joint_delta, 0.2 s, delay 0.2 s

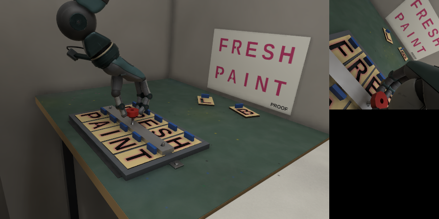R joints 59 80 129 -68 -18, 227 -269 63, -13 -13 -98, 71 -71 0, 27, tips 15 25 124, 23 67 125, 7 67 125. Torso joints 914. Base. Camera -320 -415 285, 93 11 -36, 14 -99 5

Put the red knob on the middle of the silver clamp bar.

R499505492502501485t501513497i499494498m500494498 B500500500
